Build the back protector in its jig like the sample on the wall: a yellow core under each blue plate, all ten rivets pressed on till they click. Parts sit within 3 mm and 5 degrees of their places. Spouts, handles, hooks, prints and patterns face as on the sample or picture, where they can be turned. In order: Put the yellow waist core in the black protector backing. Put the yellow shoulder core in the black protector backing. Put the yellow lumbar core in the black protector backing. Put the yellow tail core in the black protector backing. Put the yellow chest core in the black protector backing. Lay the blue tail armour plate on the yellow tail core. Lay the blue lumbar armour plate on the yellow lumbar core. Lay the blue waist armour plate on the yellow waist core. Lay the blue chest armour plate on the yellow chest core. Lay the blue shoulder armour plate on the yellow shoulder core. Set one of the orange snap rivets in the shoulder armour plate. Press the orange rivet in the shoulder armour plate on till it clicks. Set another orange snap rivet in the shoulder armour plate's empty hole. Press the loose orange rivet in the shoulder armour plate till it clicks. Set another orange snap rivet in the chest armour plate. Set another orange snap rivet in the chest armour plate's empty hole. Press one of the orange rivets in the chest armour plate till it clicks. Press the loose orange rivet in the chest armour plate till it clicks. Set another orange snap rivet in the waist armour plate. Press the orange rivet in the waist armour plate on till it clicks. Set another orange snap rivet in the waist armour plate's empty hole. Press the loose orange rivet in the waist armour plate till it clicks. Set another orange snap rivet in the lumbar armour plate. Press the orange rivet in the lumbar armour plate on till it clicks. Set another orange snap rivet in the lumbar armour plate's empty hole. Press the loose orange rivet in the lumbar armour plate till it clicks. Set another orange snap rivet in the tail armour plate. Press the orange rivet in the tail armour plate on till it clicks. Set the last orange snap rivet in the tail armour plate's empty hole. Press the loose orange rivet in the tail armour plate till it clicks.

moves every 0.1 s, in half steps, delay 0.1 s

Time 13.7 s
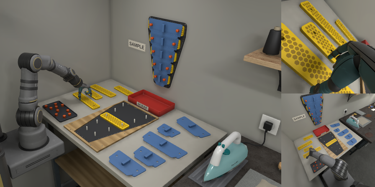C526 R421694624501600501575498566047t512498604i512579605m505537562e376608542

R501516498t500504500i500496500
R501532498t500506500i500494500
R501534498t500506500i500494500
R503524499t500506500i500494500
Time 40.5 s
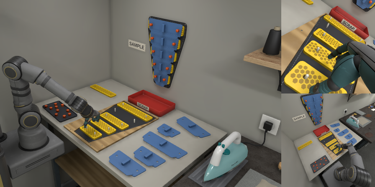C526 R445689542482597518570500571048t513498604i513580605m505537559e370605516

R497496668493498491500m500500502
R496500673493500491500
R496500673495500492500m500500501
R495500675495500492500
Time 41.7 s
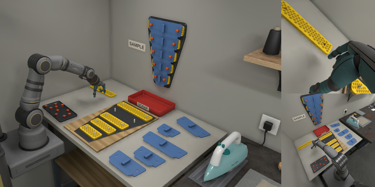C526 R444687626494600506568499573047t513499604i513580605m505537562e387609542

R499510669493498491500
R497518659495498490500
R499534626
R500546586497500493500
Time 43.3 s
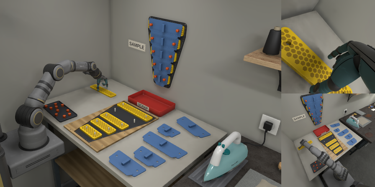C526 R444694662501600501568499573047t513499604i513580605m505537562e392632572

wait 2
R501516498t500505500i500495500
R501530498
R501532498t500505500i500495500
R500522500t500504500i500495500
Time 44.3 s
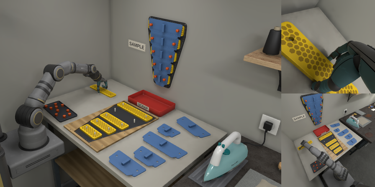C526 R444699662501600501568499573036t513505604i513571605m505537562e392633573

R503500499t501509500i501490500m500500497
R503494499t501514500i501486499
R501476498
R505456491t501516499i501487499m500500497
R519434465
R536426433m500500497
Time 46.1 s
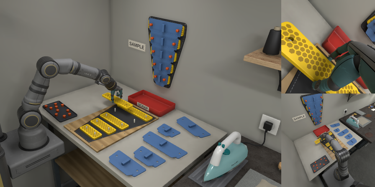C526 R475685598501600502569498572035t513507605i513570605m505538553e397611537

R558516388
R542526418
R522524455
R510516480
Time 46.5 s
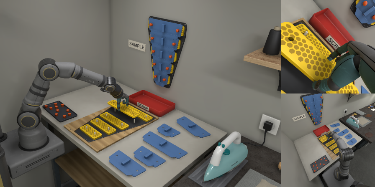C526 R485687578501600501570498571035t513507605i513570605m505538553e401612530

hold
hold
hold
hold
hold
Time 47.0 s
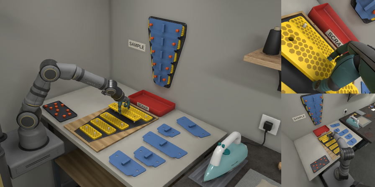C526 R486689576501600501570499571035t513507605i513570605m505538553e402612530

hold
R501500503
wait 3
R500506500
R500514500500502500500
R500520500
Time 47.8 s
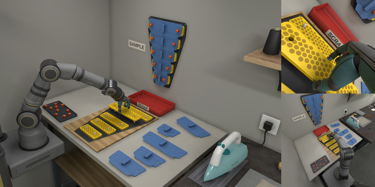C526 R486689576501600501570499571035t513507605i513570605m505538553e402612530

R502524501
R502528501
R502530501
R500526500
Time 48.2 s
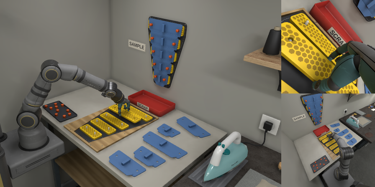C526 R487693576501600501571499571035t513507605i513570605m505538553e404613530

R500520500
R499512502
R499506502
hold
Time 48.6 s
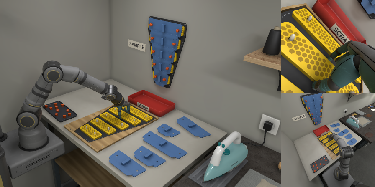C526 R487697576501600501571499571035t513507605i513570605m505538553e405614530

hold
Rt501511499i501489499
Rt500504500i500496500
Rt500499500i500501500
R500498500t500499500i500501500
R501496498t500498500i500502500
R501490498t500498500i500502500
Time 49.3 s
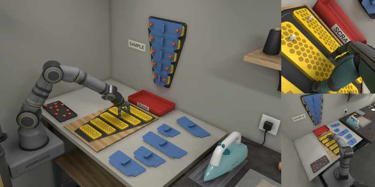C526 R486697576501600501571499571037t512505605i513572605m505538553e405614530

R502470501t500496500i500505500m500500501
R502448501t500497500m500499505
R502432501t500499500m500500505
R501428498m500500505
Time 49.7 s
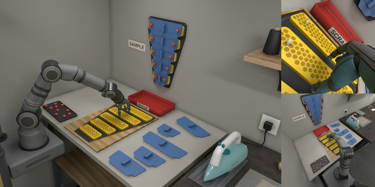C526 R486692576501600501571499571043t512502605i513576605m505537556e404613530

R500446500m500500505
hold
hold
R501498498m500500501
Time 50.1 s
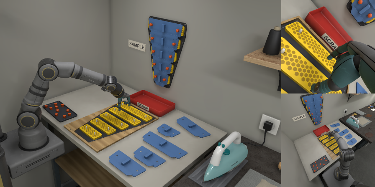C526 R486684576501600501571498571042t512502605i513577605m505537561e400611530

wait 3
B500499500
B499494500
B497484500
B494471500
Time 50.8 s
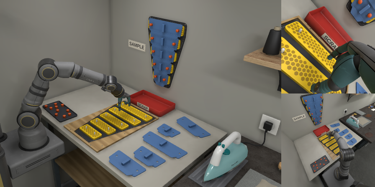C526 R487684576501600501571499571042t512502605i513577605m505537562e400611529

B492459500
B491449500
B489442501
B488436501
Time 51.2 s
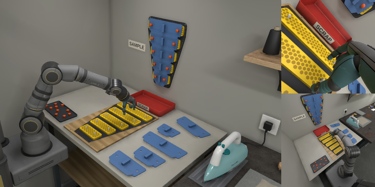C526 R495684564501600501571499571042t512502605i513577605m505537562e409611517

B487432501
B487430500
B487431500
B488435500
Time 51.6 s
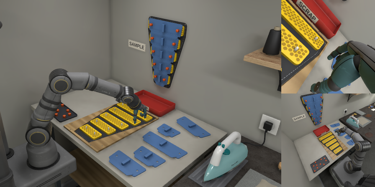C526 R511684542501600501571499571042t512502605i513577605m505537562e425611495

B489441501
B491449501
B492458500
B494469500
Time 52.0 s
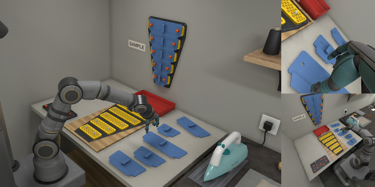C526 R526684522501600501570498571042t512502605i513577605m505537562e439611475

B496482500
hold
hold
hold
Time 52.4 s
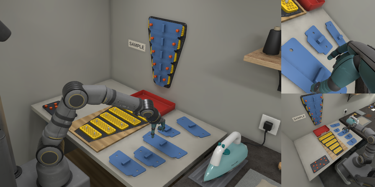C526 R531684514501600501571498571042t512502605i513577605m505537562e444611468

hold
hold
R514500527496500495500t500503500i500497500
R530500558489502491500i500495500
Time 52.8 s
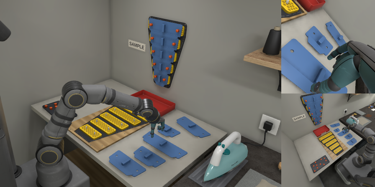C526 R530684515501600501571499571042t512502605i513577605m505537562e444611468

R548500594481502484500t500501500i500497500
R561502616477502479500t500502500i500497500
R566512626477502477500t500501500i500501500
R564522622477502477500i500501500
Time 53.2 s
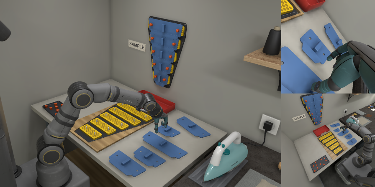C526 R537684526508599492571500570038t512504605i513573605m505537562e449616476

R549538597483502482500i500501500
R531544565489502487500
R515536533495500492500
R507520511498500496500
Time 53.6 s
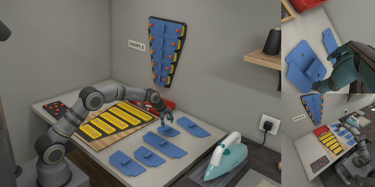C526 R546689543517597481572501570037t512505605i513574605m505537562e456627491

R503506502
hold
hold
R501516498t500502500i500497500
R501530498t500504500i500495500
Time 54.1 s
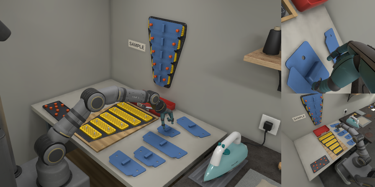C526 R547691545519596480572500570037t512505605i513574605m505537562e457629493

R501534498i500495500
R500524500t500504500i500495500
R500510500t500504500i500495500
Rt500504500i500495500
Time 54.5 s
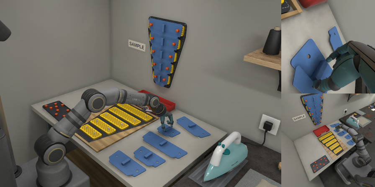C526 R547696545519596480572500570031t512509605i513568605m505537562e457630493

Rt501500500i500499500
Rt501504500i501496500
R500498500t501509499i501492499m500500497
R500492500t500510499i501491499
R498472499t500511499i500490499
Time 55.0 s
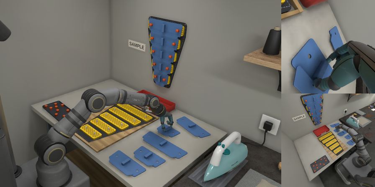C526 R547696545519596480572500570028t513511605i513565605m505537560e457630494

R489452498m500500497
R453440493i501490499
R407442488m500500497
R365458484500498500500
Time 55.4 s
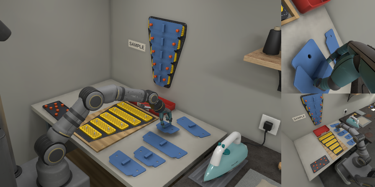C526 R544689544519596480572500570027t512511605i513565605m505537557e455627492

R342476480m500500498
R331492478
R327500478m500500498
R325502477
